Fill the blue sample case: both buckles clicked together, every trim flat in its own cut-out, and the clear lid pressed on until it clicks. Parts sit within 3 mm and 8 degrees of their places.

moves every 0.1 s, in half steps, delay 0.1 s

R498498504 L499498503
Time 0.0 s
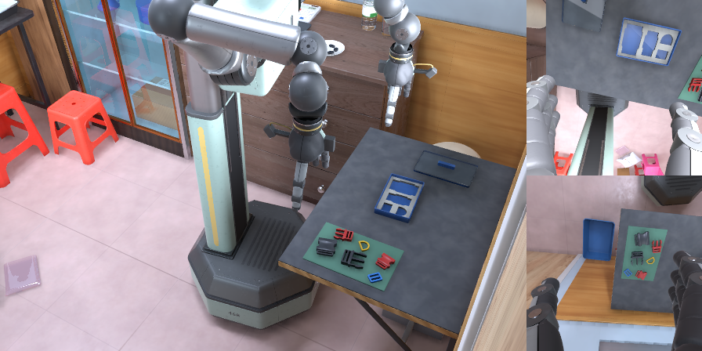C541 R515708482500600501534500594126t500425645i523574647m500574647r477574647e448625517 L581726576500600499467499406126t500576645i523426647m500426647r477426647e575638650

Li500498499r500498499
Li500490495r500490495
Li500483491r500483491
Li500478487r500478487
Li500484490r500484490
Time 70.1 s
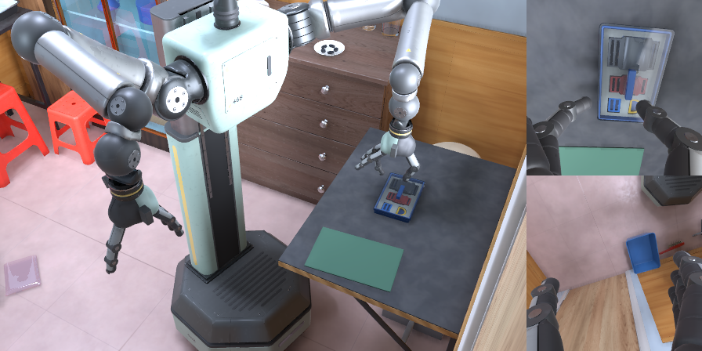C541 R432708438500600501570500571126t500425645i523574647m500574647r477574647e386625498 L577765553500600500590499457053t500536645i523400631m500465647r477399631e598666618

L407448536i500497498e483444496
L411450535e481446493
L418454531
L440466524
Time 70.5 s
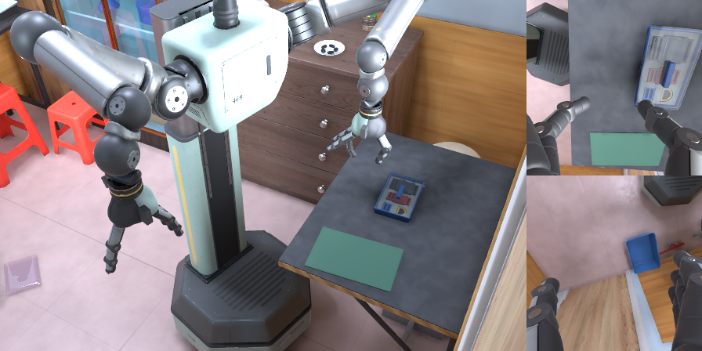C541 R432708438500600501570499571126t500425645i523574647m500574647r477574647e386625498 L558754560501600499590499457055t500537645i523397629m500465646r477398629e595656618

L462478515
L484490508
hold
L499500503
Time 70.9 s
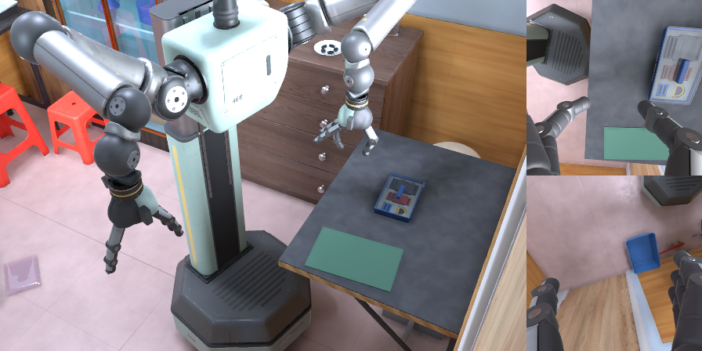C541 R432708438500600501570499571126t500425645i523574647m500574647r477574647e386625498 L553751562500600500590500457055t500537645i523397629m500465646r477398629e594654617

hold
hold
hold
hold
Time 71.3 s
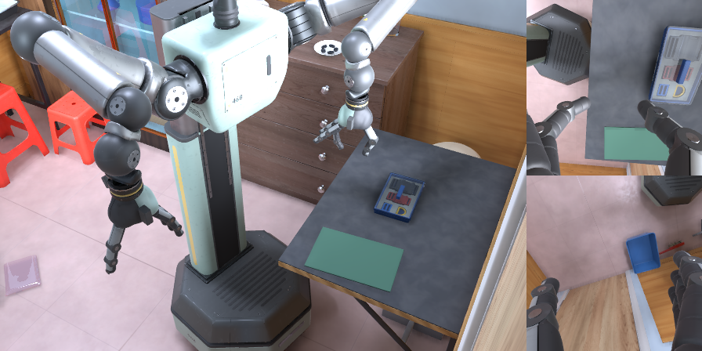C541 R432708438500600501570499571126t500425645i523574647m500574647r477574647e386625498 L553751562500600500590500457055t500537645i523397629m500465646r477398629e594654617

hold
hold
hold
hold
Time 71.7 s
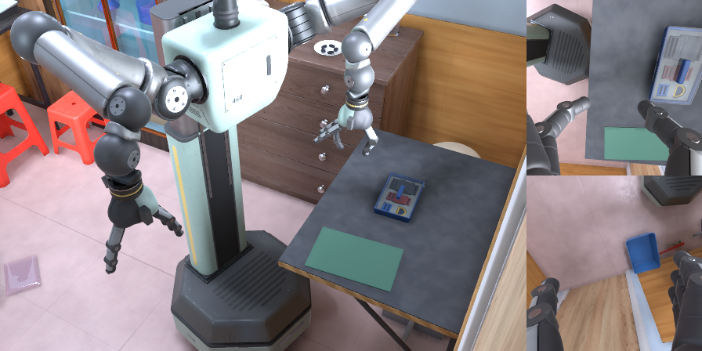C541 R432708438500600501570499571126t500425645i523574647m500574647r477574647e386625498 L553751562500600500590500457055t500537645i523397629m500465646r477398629e594654617

done
